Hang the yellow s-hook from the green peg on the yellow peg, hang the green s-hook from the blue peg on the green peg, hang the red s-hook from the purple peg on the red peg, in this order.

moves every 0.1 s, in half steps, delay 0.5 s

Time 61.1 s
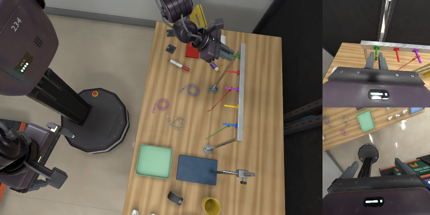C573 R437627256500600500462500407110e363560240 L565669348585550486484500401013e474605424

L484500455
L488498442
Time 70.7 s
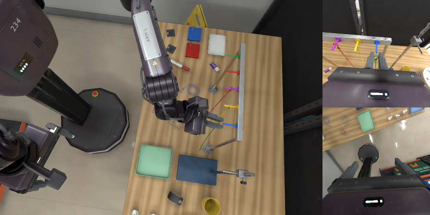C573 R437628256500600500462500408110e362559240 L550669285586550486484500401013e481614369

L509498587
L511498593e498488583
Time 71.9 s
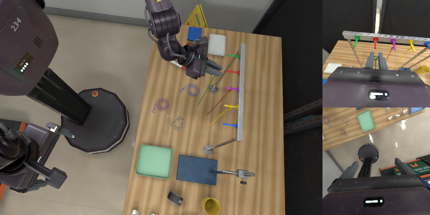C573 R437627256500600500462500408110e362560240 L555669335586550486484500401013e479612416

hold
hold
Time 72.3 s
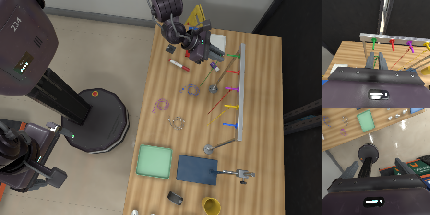C573 R437627256500600500462500408110e363560240 L558669348586550486484500401013e473612430

hold
L496496498
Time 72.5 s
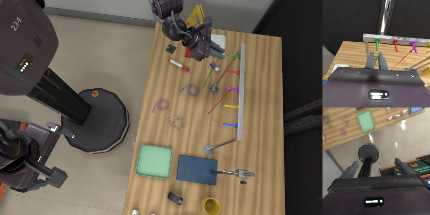C573 R438627256500600500462500408110e363560240 L559669350586550486484500401013e472613430

hold
hold
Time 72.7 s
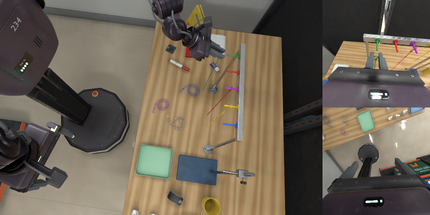C573 R438627256500600500462500408110e363560240 L559669350586550486484500401013e472613431

hold
hold
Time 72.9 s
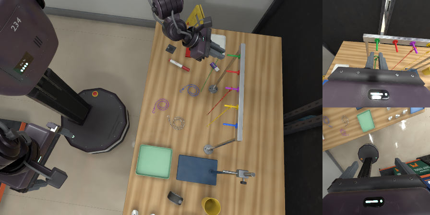C573 R437628256500600500462500408110e363560240 L559669350586550486484500401013e472613430

hold
hold
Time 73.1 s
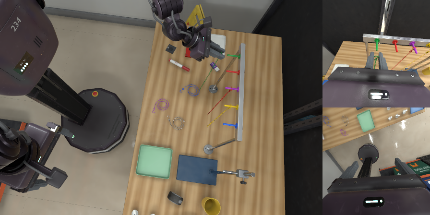C573 R437627256500600500462500407110e363560240 L559669349586550486484500401013e472613430

hold
hold
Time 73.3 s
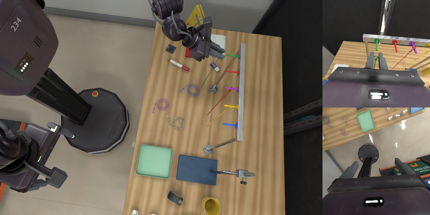C573 R437627256500600500462500407110e363560240 L559669349586550486484500401013e472613430

hold
L502498499
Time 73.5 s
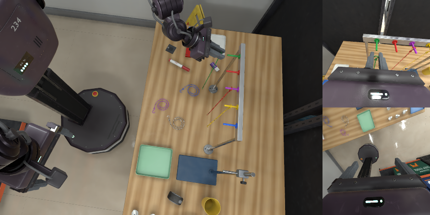C573 R437627256500600500462500407110e363560240 L559669349586550486484500401013e472613430

L508498497
L515498497
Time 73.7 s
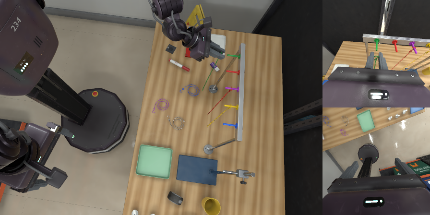C573 R437627256500600500462500408110e363560240 L559669349586550486484500401013e472613430

L519498499
L522498496e509492481
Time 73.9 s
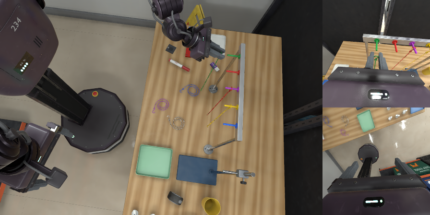C573 R437627256500600500462500408110e363560240 L559669349586550486484500401013e472613430

L524498495
L525498497
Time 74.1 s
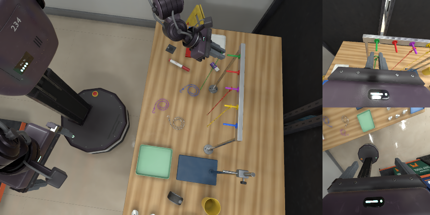C573 R437627256500600500462500408110e363560240 L560669349586550486484500401013e473613430

L523498498
L518498497
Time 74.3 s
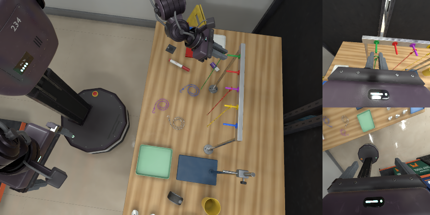C573 R437627256500600500462500408110e363560240 L561669349586550486484500401013e473613429

L512500499500500500517
hold
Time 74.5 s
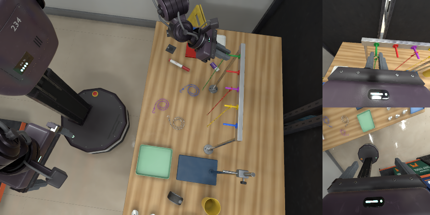C573 R438627256500600500462500408110e363559240 L564669348586550486484500401013e474612428

hold
L497498500
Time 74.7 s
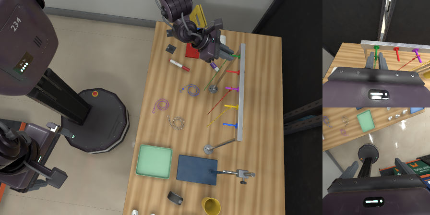C573 R437628256500600500462500408110e363559240 L567669348586550486484500401013e475612426

hold
hold
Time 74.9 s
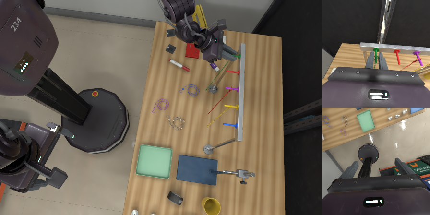C573 R438628256500600500462500408110e363559240 L570669348586550486484500401013e475612425

hold
hold
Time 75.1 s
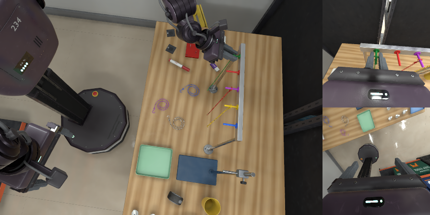C573 R438628256500600500462500407110e363559240 L570669347586550486484500401013e476612424

L496498501
L490498503
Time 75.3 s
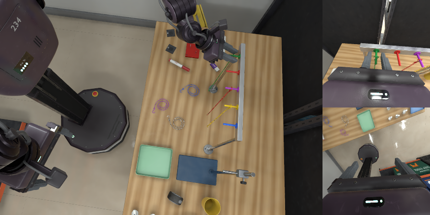C573 R437627256500600500462500407110e363559240 L570669347586550486484500401030e476612424

L481498504
L468496504
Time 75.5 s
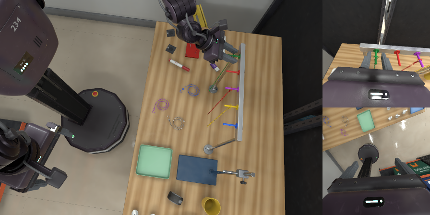C573 R437627256500600500462500408110e363559240 L570669347586550486484500401030e476612424

L461496504
L458498503
L457498499e495496506
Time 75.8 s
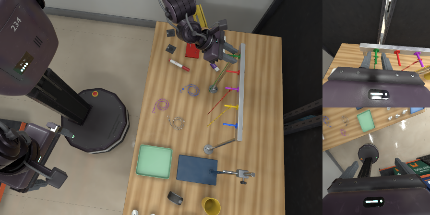C573 R438627256500600500462500408110e363559240 L570669347586550486484500401030e476612424

L462492475e507492485
L472486448e521494460
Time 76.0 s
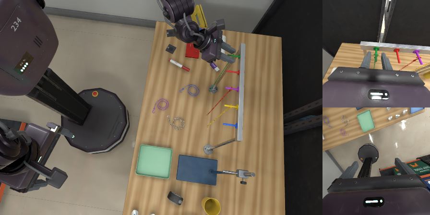C573 R438628256500600500462500408110e363559240 L567670348585550486484500401030e475612425

L481482422e533494434
L489478407e538498416
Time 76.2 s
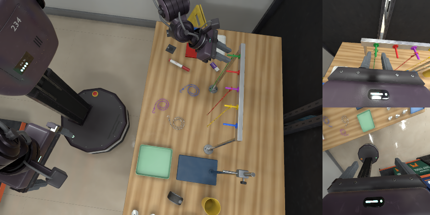C573 R437627256500600500462500407110e363559240 L563669348586550486484500401030e474612427

L491476403e533498409
L493478411e525496412
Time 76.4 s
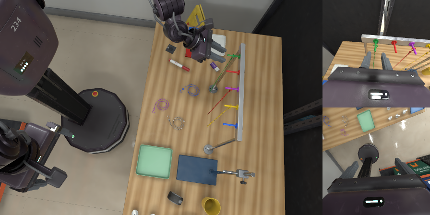C573 R437627256500600500462500407110e363560240 L558669347586550486484500401030e474612428

L493482436
L493488460
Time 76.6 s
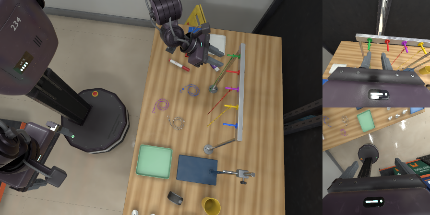C573 R437627256500600500462500408110e363559240 L556667339586550486484500401030e477611421

L495492484
hold
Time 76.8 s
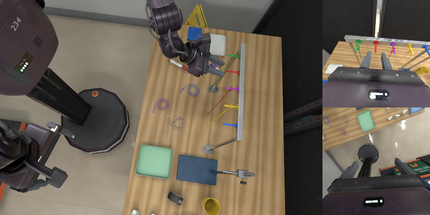C573 R438628256500600500462500408110e363559240 L555665330586550486484500401030e479611416

hold
L498500501
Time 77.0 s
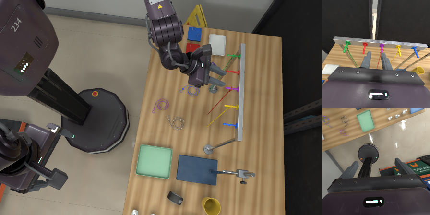C573 R438628256500600500462500408110e363560240 L555663319586550486484500401030e482610404

hold
L503502500
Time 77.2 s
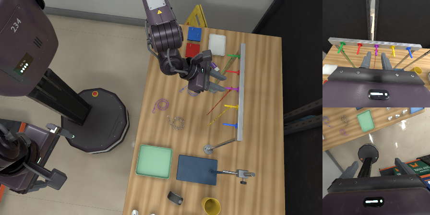C573 R437628256500600500462500407110e362560240 L554662317586550486484500401030e483611402

L510508500
L520514500
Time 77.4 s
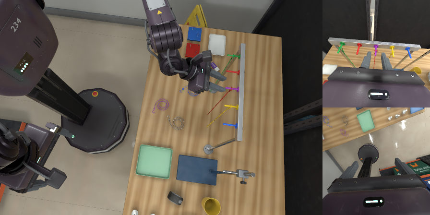C573 R437627256500600500462500407110e362560240 L554662317586550486484500401030e483611401

L529520499
L532522499
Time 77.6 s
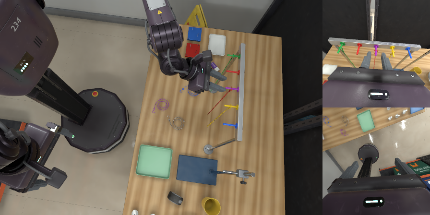C573 R437627256500600500462500407110e363560240 L554662317586550486484500401030e483611401

L529520499
L522516499e503502483
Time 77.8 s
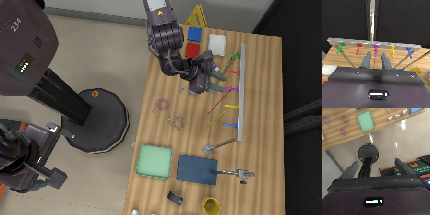C573 R437628256500600500462500408110e363560240 L556663317586550486484500401030e483611401

L513510498
hold
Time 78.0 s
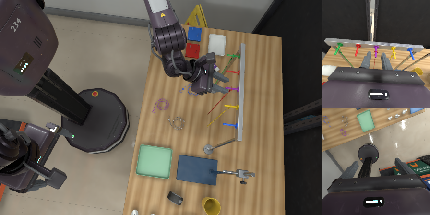C573 R437627256500600500462500408110e363560240 L558665316586550486484500401030e483611401

L498500501
L498498504500500500470
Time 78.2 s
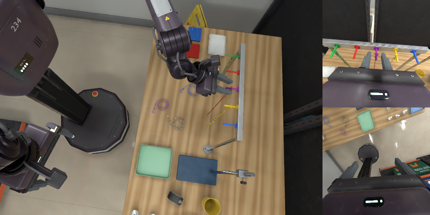C573 R438628256500600500462500408110e363560240 L563668316586550486484500401030e483613399

hold
hold
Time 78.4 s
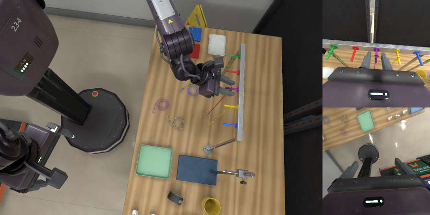C573 R438628256500600500462500408110e362560240 L565669315586550486484500401030e483613397

hold
hold
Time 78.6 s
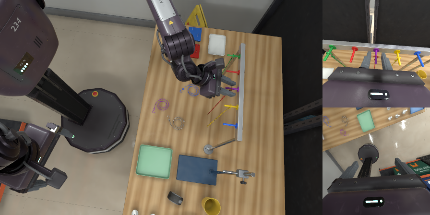C573 R437628256500600500462500408110e362560240 L565670315586550486484500401030e483613397

hold
hold
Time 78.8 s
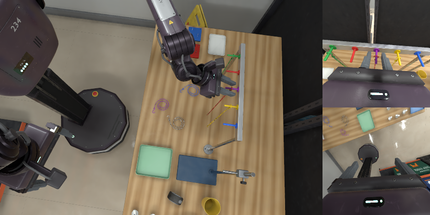C573 R437627256500600500462500407110e362560240 L565670316586550486484500401030e483613397

hold
hold
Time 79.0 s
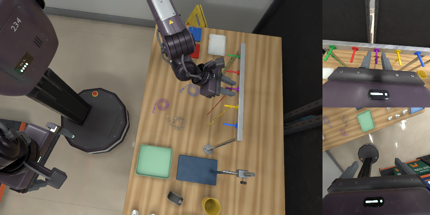C573 R437628256500600500462500407110e362560240 L565670316585550486484500401023e483613397

hold
hold
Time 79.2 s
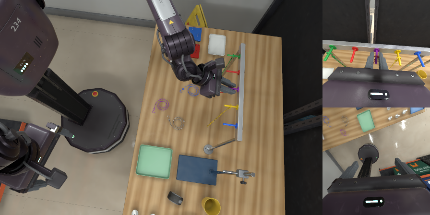C573 R437628256500600500462500408110e362560240 L565670316585550486484500401013e483613397

hold
L497498502
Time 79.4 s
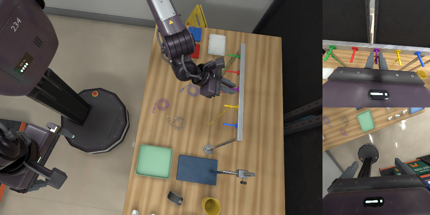C573 R437628256500600500462500408110e362560240 L565670316586550486484500401013e483613397

L491496504
L485496506
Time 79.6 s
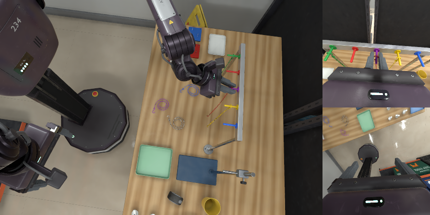C573 R437628256500600500462500408110e362560240 L565670316586550486484500401013e483613397

L476496505
L467498506
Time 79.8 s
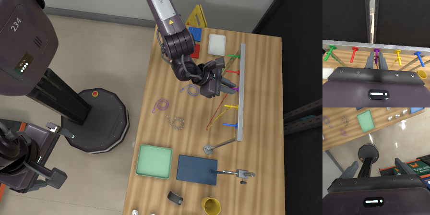C573 R437628256500600500462500407110e362560240 L565670316586550486484500401013e483613397

L460498507
L460498507
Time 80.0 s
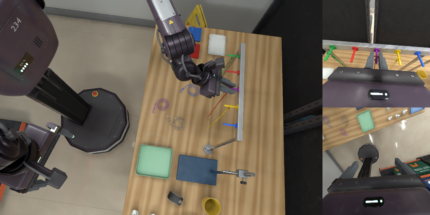C573 R437628256500600500462500408110e362560240 L565670316586550486484500401013e483613397

L467498512e497498510
L474500519e495494514
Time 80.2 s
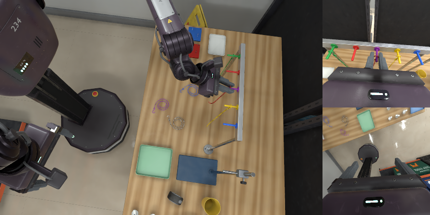C573 R437628256500600500462500408110e362560240 L563669316586550486484500401013e483613398

L486500528
L496498535
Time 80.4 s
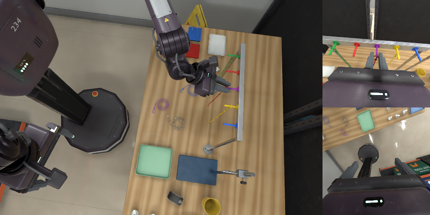C573 R437628256500600500462500408110e362560240 L558669317586550486484500401013e483613401

L505498541
L509498543
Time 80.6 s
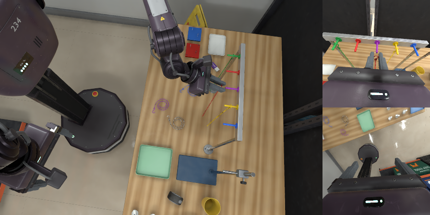C573 R437627256500600500462500407110e362560240 L554669318586550486484500401013e483613402

L511498542
L509498536
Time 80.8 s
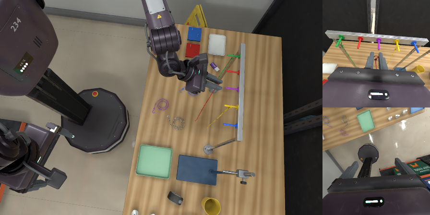C573 R437628256500600500462500407110e362560240 L553669320586550486484500401013e483613403

L506498525e492494516
L505498516e497494507
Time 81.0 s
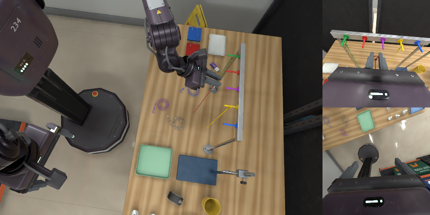C573 R437628256500600500462500407110e363560240 L553669324586550486484500401013e482613407

L500498507
hold
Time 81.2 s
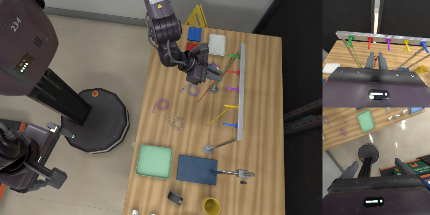C573 R437627256500600500462500408110e363560240 L555669328585550486484500401013e481613411

hold
hold
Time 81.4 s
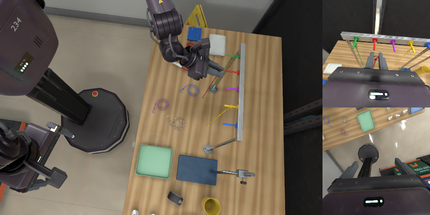C573 R437627256500600500462500407110e363560240 L556669332586550486484500401013e480613415

hold
hold
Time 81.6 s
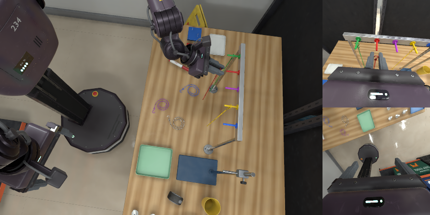C573 R437627256500600500462500408110e363560240 L557669334585550486484500401013e479612416

hold
hold
